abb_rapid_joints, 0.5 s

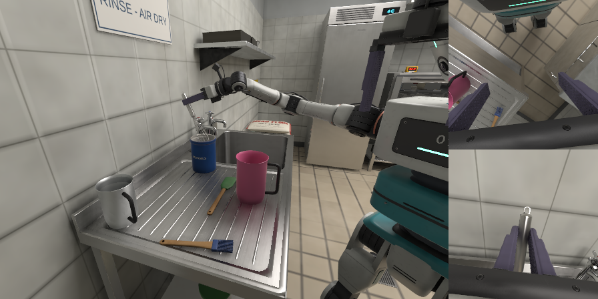R joints 118 88 -96 87 -141 62 50, 517 -755 326, 63 -69 -34, -74 -67 0, 20. L joints 154 2 -104 73 -26 100 -111, 303 -40 383, 0 0 -100, 0 100 0, 128. Torso joints 364. Camera 777 150 459, -41 -83 -37, -90 44 -1
T_ROB_R: MoveAbsJ [117.9,88.4,-96.1,87.3,-140.9,61.8,49.8], vmax, fine, tool0;
T_ROB_R: g_MoveTo 19.5;
T_ROB_L: MoveAbsJ [154.2,1.6,-104.5,73.2,-25.8,100.2,-111.0], vmax, fine, tool0;
T_ROB_L: g_MoveTo 128.0;
Set_torso [363.7];

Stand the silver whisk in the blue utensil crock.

T_ROB_R: MoveAbsJ [109.0,92.4,-100.8,91.6,-148.2,54.1,62.9], vmax, fine, tool0;
T_ROB_R: g_MoveTo 0.0;
T_ROB_L: MoveAbsJ [154.2,1.6,-104.5,73.2,-25.8,100.2,-110.9], vmax, fine, tool0;
